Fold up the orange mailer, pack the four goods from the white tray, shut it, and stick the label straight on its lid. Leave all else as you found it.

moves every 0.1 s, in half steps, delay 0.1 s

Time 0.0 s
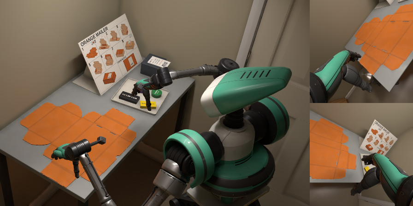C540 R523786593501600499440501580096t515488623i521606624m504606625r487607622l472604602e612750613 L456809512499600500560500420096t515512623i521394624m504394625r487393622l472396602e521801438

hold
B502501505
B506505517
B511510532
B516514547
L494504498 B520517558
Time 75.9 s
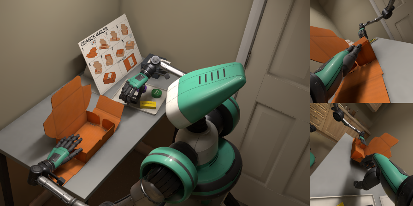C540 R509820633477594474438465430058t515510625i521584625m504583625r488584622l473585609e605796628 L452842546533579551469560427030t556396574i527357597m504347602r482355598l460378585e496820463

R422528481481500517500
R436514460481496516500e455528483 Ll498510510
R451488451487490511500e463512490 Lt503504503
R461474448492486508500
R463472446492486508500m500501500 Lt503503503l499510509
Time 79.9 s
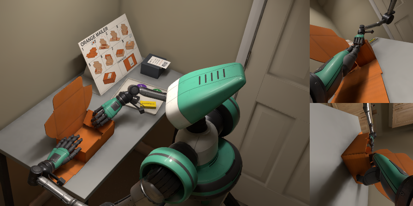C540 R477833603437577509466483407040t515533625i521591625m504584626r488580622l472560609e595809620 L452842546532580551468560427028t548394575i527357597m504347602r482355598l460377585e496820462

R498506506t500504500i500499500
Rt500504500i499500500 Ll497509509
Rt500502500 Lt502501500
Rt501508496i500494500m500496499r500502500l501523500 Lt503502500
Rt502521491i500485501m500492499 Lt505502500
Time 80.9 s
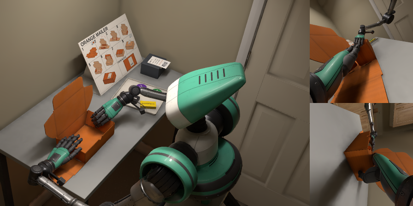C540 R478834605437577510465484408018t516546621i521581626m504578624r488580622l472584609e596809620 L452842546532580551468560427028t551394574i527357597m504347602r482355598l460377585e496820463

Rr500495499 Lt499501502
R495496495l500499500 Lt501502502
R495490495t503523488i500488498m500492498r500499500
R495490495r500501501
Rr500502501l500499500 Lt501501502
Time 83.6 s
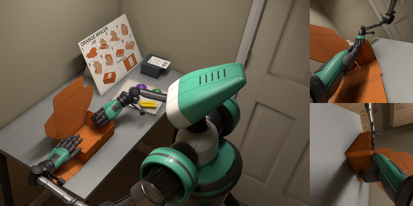C540 R478836604437577510464484408016t514545622i521577625m504575624r488575621l472583610e596810620 L452842546533579551468560427028t549395574i527357597m504347602r482355598l460377585e496820463

Rl500499500 Ll499511510
Rt507527486r500502501 Lt502501501
hold
Ll499510509
hold
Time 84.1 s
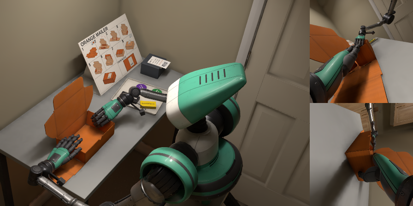C540 R478836604438577511464484408015t514545623i521577625m504574624r488575622l472582610e596810620 L452842546533579551468560427028t550395574i527357597m504347602r482355598l461378586e496820463

Lt501501501
R495512496
R495508496
R495506496m499493498r500499500
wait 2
Rt507527486r500501500
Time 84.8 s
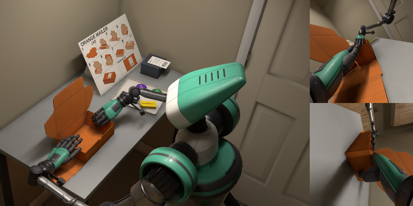C540 R478836604437577511464485408015t515545623i521577625m503574624r488576622l472582610e596810620 L452842546533579551468560427028t549395574i527357597m504347602r482355598l461378586e496820463

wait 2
R495502496r500499500
R495498496
hold
Rt506526486i499490498r500501500
Lt501501502
Ll498509509
hold
Rt505526486r500498500 Ll498509509
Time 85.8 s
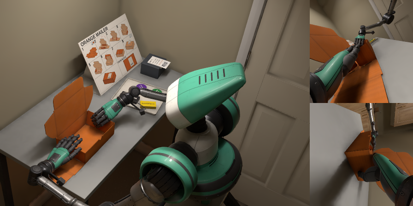C540 R478835605437577511465485408015t516545623i521576625m503574624r488576622l472582610e596810620 L452842546533579551468560427028t550394574i527357597m504347602r482355598l461377585e496820463

hold
hold
R497494495r500502500
R497490495
hold
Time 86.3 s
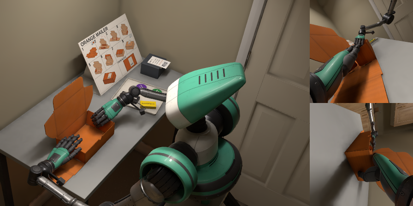C540 R478835604437577511464485408015t516545623i521576625m503574624r488575622l472582610e596810620 L452842546533579551468560427028t550394574i527357597m504347602r482355598l461377585e496820463

Rr500499500 Ll498510510
Rr500497499
hold
Rt504526487m501494499r500501500 Ll498510509
hold
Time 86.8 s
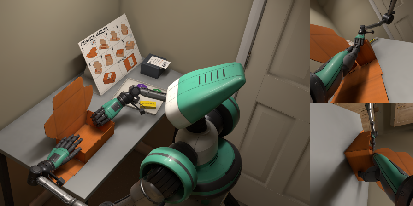C540 R478834604438577512464485408015t516545623i521576625m503574624r488574621l472582610e596809620 L452842546533579551468561427028t550394574i527357597m504347602r482355598l461376585e496820463

Ll497510509
Rt504526486r500499500 Ll497510509
R497498497496498499500
R497502497494498490500 Ll497510510
R497506497491498481500t504527487i500487498m500491498r500496499
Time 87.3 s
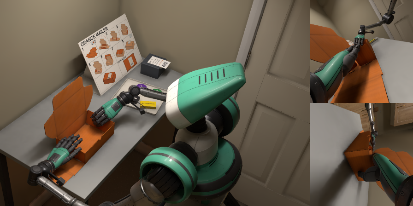C540 R478835605440579511464485408014t516546623i521576625m504574625r488574621l472582610e594809621 L452842546533579551468560427028t550394574i527357597m504347602r482355598l460377585e496820463

R497508495488500476500t504528487
R497510495488500476500 Ll498510510
R495512495490500476500t505527487m500492498r500497500 Ll499510509
R496514493490500475500 Ll499511510
R496516493489500472500r500497500
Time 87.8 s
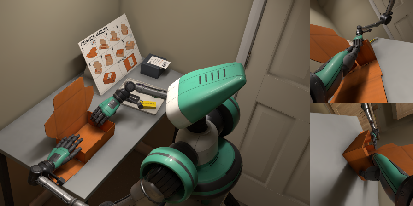C540 R479836605458590504459485410007t513550623i521572625m503571624r488571621l472582610e587807621 L452842546533579551468560427028t550394574i527357597m504347602r482355598l460377585e496820463

R496518491489500472500r500496500 Ll499510509
R496522491489500472500t509524488
R497524489489500472500m501493498r500497500 Ll499509509
Rt507527484i500491498r501500500 Ll499510509
R498522491496498491500 Ll499509509
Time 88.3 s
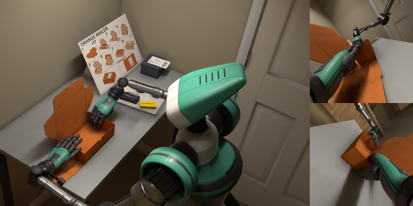C540 R479837604476597496455486412004t512552622i520571624m504571624r487572621l472582610e579804621 L452842546533579551468560427028t550394574i527357597m504347602r482355598l460378585e496820463

Ll500509509
Rr500497499
Rt508525485
hold
hold
R497518489504500507500
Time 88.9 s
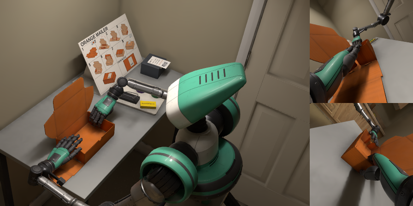C540 R480837605476597496455485412003t511553621i520571624m504571624r488572621l472582610e579804621 L452842546533579551468560427028t550394574i527357597m504347602r482355598l460377585e496820463

R499514489507500519500
R499512487510500524500
R499510489510500525500
R497512489509498527500
R497512489509496527500e536512497 Ll500509509
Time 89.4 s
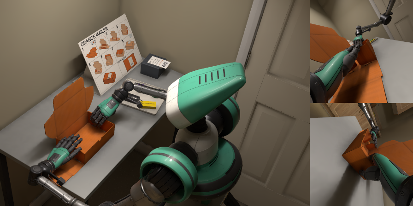C540 R479837604456590506456484411004t513551622i520570624m504570624r488572621l472582610e589808621 L452842546533579551468560427028t550395574i527357597m504347602r482355598l460377585e496820463

R497514489509494527500t505527484i500493499m500495498e536512496
R496516491509494527500
R496518491505494520500
hold
R498520491
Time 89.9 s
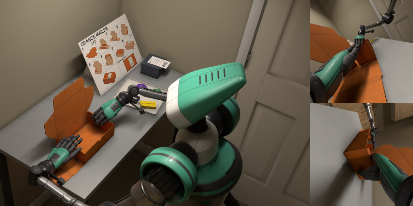C540 R478836604444582511458484410005t517549623i520569624m504569624r488571621l472582610e594809621 L452842546533579551468560427028t550395574i527357597m504347602r482355598l460377585e496820463

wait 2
R497526489t502524487i500497499m500497499r500500501 Lt501501501
R495532488t501520490i500499500m500498500
R495536486t501518492i501501501m500499500r500501500
R494540486t500516493i501501501r500502500
R493540488t501515494i501501501m500499500
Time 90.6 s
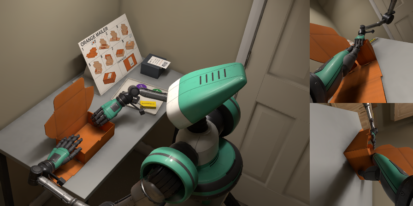C540 R478836604443581511459483410008t515547624i520572624m504569624r488571621l472582610e594809620 L452842546533579551468560427028t550394574i527357597m504347602r482355598l461377585e496820463

Rt502516493m500501500r499500500 Ll499509509
Rt503515494i500501500r500499500
hold
Rt504516494l500501500 Ll499509508
Rt504515494
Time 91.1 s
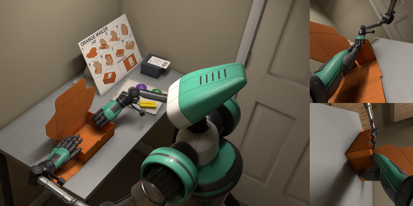C540 R478837603442581510459483410013t513545624i520574625m504571624r488572622l472582610e595810620 L452842546533579551468560427028t549394574i527357597m504347602r482355598l461378586e496820463

Rr500501500
hold
Ll498508507
hold
Lt501502502
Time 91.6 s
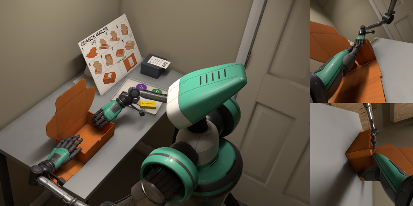C540 R478837603442581510460483410014t512544624i520574625m504571624r488572622l472583610e595810620 L452842546533580551468560427028t549394574i527357597m504347602r482355598l461379587e496820463

R493530494t505521492i500496500m500498500r500498500
R493526494t506531485i500490499m500495499r500497499 Ll497507507
R493522494t507535482i500489498m500494498l500499500 Lt501501502
Rr500501500 Lt503502502l497507507
R493522494501494504500 Lt501501502l498506506
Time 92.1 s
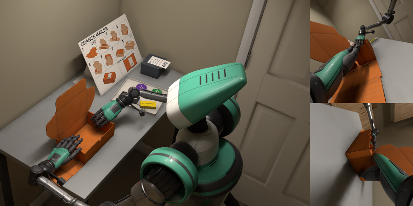C540 R478837603443581511459484410008t513545624i520568624m504568624r488570621l472582610e595809620 L452842546533580551468560427028t549394574i527357597m504347602r482355598l461378586e496820463

Lt501501502l498505506
Rr500499500
Lt502502502l498506506
Ll498509509
Rr500501500 Ll498510510
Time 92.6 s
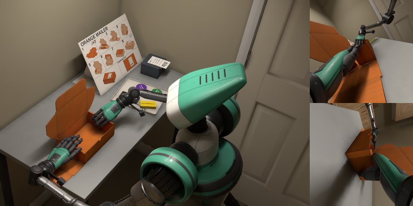C540 R478837603443581513458485410006t513546624i520567623m504567623r488570621l472582610e595809620 L452842546533579551468560427028t549395575i527357597m504347602r482355598l461376584e496820463

Ll498507506
Lt501500501
hold
Rr500498500 Lt501500500l497505505
R494528492 Lt501501500
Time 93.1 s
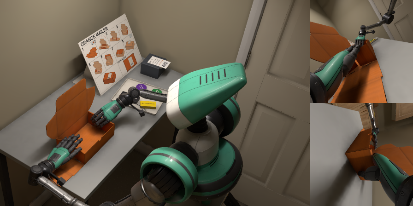C540 R478837603443581513458485410006t513546624i520567623m504567623r488571621l472582610e595809620 L452842546532579552468561427028t550395575i527357597m504347602r482355598l461377586e496820463

R494532492 Ll497505504
R494536492r500503500 Lt502501500l497506504
R492538492 Lt503501500
R492538492 Ll498508507
Rt507533482r500496499 Lt502502502l498506505
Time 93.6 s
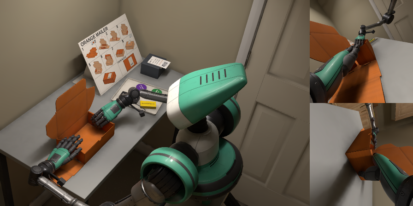C540 R479838603443581513458484411006t512546624i520566623m504567623r488573621l472582610e595810620 L453842546533580551468560427027t549394573i527357597m504347602r482355598l460378585e496820463

Ll498504504
hold
Rr500502501 Lt501501503l499503504
Lt502502503
Lt501502503l499505505
